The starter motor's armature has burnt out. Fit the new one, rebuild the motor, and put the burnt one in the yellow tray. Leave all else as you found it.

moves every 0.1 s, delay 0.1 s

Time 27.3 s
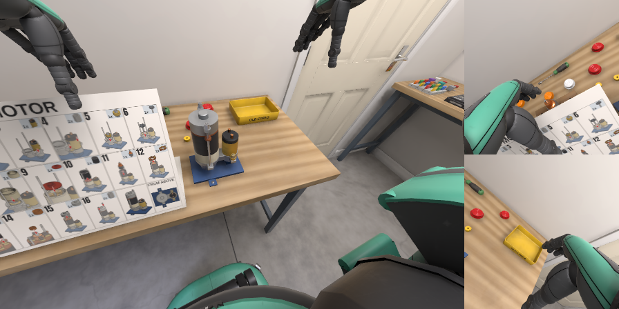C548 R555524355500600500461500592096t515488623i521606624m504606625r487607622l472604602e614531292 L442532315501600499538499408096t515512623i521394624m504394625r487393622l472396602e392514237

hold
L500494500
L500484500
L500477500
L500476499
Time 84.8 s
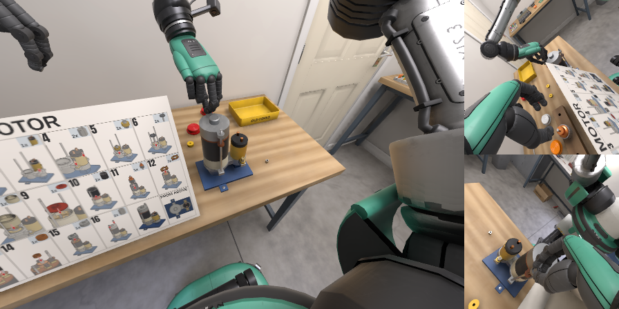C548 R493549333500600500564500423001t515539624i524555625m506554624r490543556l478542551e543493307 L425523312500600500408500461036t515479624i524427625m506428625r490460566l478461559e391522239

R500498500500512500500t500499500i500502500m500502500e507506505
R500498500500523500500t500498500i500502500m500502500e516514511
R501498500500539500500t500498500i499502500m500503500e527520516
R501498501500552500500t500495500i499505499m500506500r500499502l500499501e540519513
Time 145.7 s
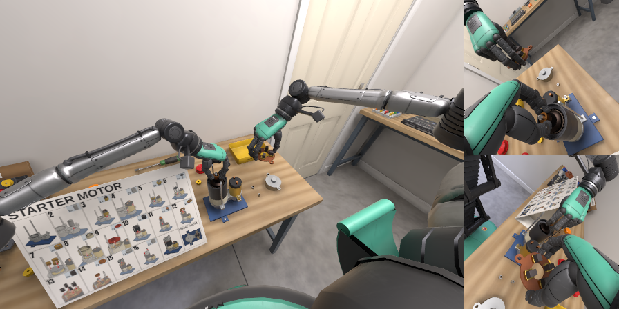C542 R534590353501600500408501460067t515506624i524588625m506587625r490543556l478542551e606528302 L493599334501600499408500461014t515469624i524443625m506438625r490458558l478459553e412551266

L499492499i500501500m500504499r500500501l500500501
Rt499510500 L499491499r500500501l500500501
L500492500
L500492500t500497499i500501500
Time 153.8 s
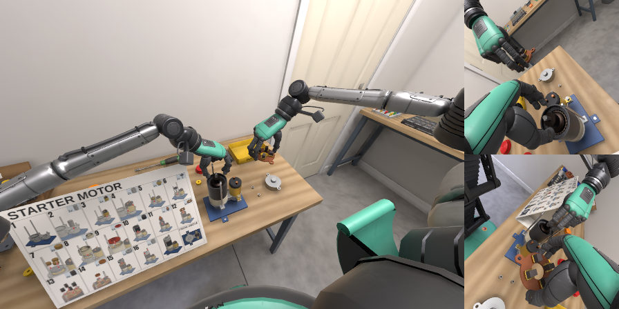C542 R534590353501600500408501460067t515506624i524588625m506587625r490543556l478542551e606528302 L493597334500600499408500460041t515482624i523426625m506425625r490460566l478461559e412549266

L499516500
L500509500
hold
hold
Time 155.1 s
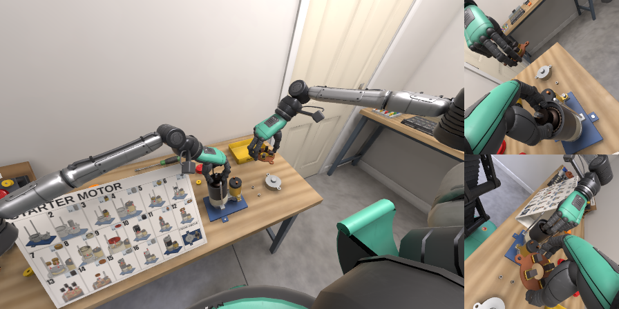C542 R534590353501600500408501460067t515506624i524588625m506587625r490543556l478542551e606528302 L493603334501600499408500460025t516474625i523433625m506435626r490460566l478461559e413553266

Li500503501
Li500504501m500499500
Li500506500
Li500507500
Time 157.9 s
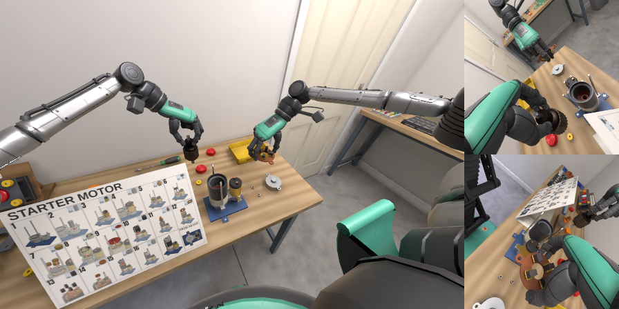C542 R534590353501600500408501460067t515506624i524588625m506587625r490543556l478542551e606528302 L466576350501600499404501472018t515471624i524439625m505436625r490458556l478458551e415540269

L448515498500508500500
L448519490500508501500
L451522488500507501500
L463533489500507501500
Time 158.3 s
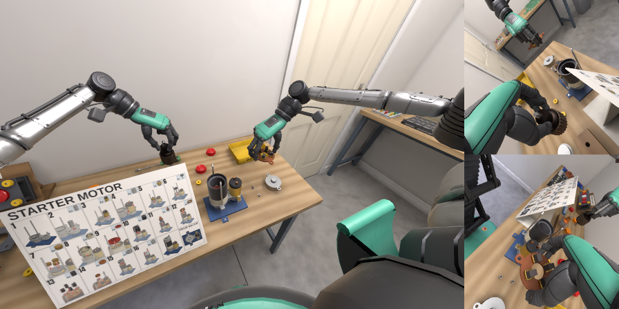C542 R534590353501600500408501460067t515506624i524588625m506587625r490543556l478542551e606528302 L444585348501600499402501482018t516471624i524440625m505436625r490458556l478458551e411544266

L477542493500507501500
L490544496500506501500e506515501
L498540499500504500500e509513502
L501533500e509511503
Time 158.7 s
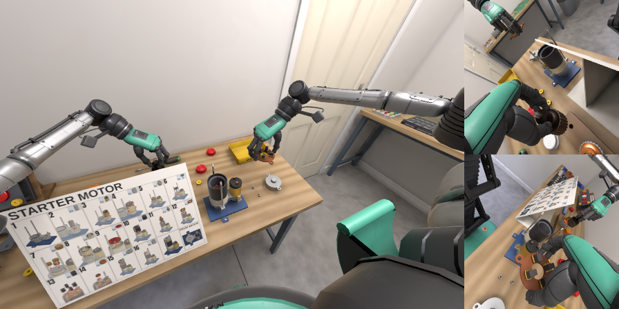C542 R534590353501600500408501460067t515506624i524588625m506587625r490543556l478542551e606528302 L438604347501600499400501491018t515471624i524440625m505436625r490458556l478458551e412550266

L501525499e506509501
L501512499
L500502499t502475491i497515494m501514494r500499499
hold
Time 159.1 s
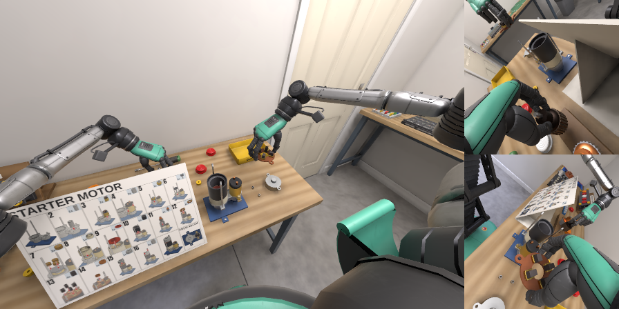C542 R534590353501600500408501460067t515506624i524588625m506587625r490543556l478542551e606528302 L438612347501600499400501491018t515471624i524440625m505436625r490458556l478458551e415553266

hold
hold
hold
L501496499
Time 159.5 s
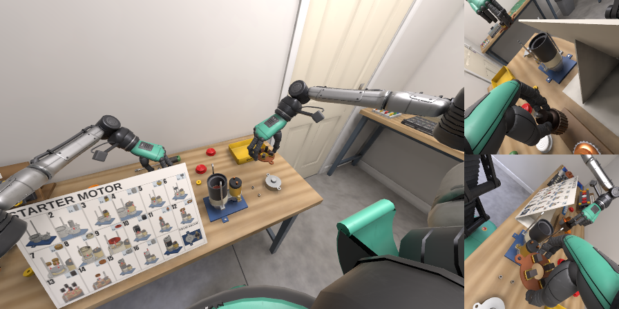C542 R534590353501600500408501460067t515506624i524588625m506587625r490543556l478542551e606528302 L438612347501600499400501491018t515471624i525440625m506436625r490457556l478458551e414553266

hold
hold
hold
L500500500
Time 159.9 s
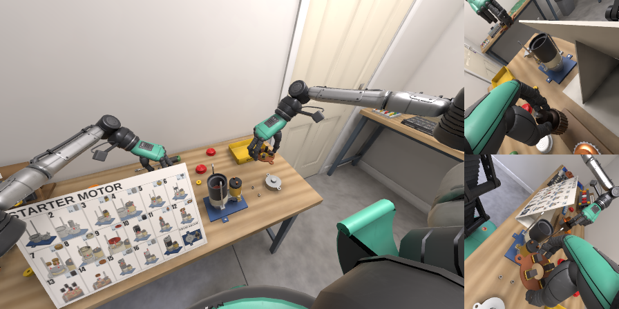C542 R534590353501600500408501460067t515506624i524588625m506587625r490543556l478542551e606528302 L438611347501600499400501491018t515471624i525440625m506436625r490457556l478458551e414553266

L500503500
L501504500
L501503500501500500500
L501502500t504474491
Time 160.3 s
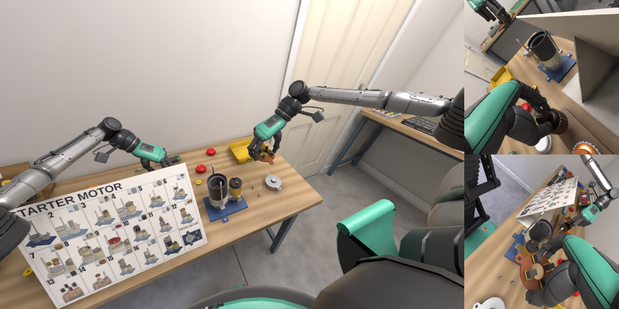C542 R534590353501600500408501460067t515506624i524588625m506587625r490543556l478542551e606528302 L438614347501600499400501491018t515471624i525440625m506436625r490457556l478458551e415554267

L500502499
L500502499
L500503499
L501505499
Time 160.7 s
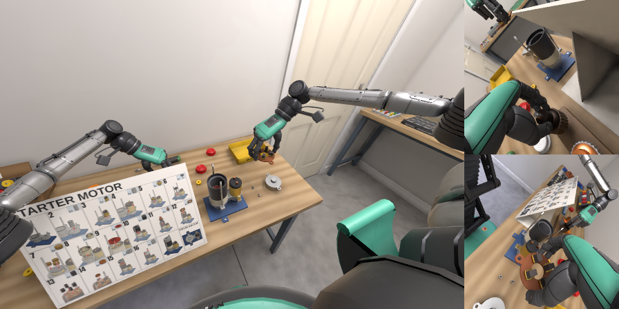C542 R534590353501600500408501460067t515506624i524588625m506587625r490543556l478542551e606528302 L438616347501600500400501491019t516472624i525440625m507436625r490457556l478458551e416555267

L501507499
L500507499
L500507499
L500505499
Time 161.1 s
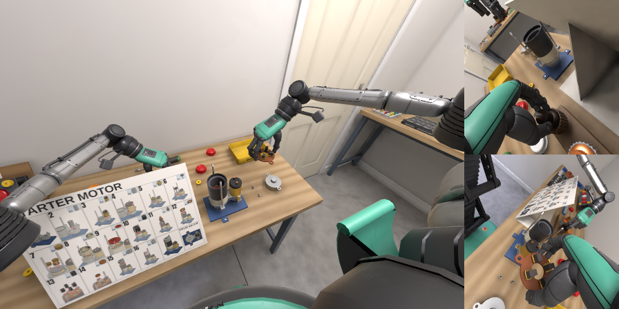C542 R534590353501600500408501460067t515506624i524588625m506587625r490543556l478542551e606528302 L438620347501600500400501491019t516472624i525440625m507436625r490457556l478458551e417557267

L500503500
L500500500
hold
hold
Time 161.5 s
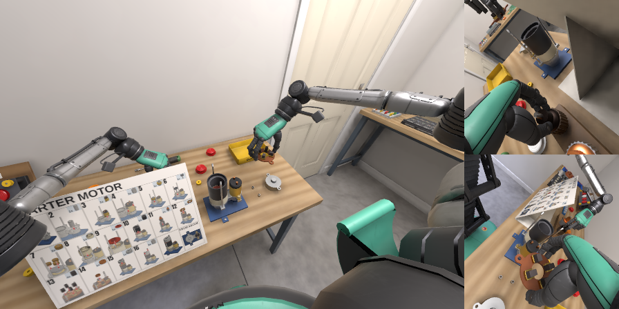C542 R534590353501600500408501460067t515506624i524588625m506587625r490543556l478542551e606528302 L438622347501600500400501491019t516472624i525440625m507436625r490457556l478458551e418557268

hold
L500500500t502480493i497511496m500510495
L500500500500499500500t501493499i499504499m500504499
Lt500501500i500499500m500499500
Lt500501500m500498500
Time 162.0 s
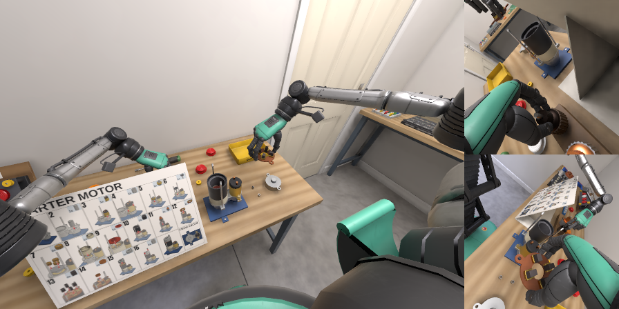C542 R534590353501600500408501460067t515506624i524588625m506587625r490543556l478542551e606528303 L438622347501600500401501490021t516474625i525440625m507436625r490457556l478458551e418557268

Lt500501500i500498500m500498500
L500499500t500501500i500498500m500497500
L501493499t499504500i500493500m500495500r500501501l500501501
L501487499t499509499i500486499m500491500r500503503l501502503
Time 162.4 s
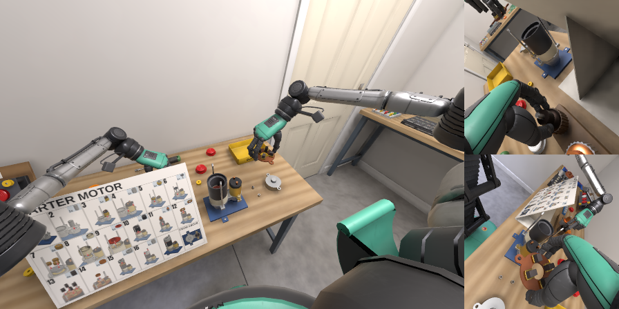C542 R534590353501600500408501460067t515506624i524588625m506587625r490543556l478542551e606528302 L438621347501600500401501490028t516476625i525436625m507432625r490458556l478459551e417557267

L500479499i499489500m500494500r500502506l501502505
L497475499t499503500i499494500r500501504
L485477494499501500500t500499500r500500503
L472484488r500499504l500500502
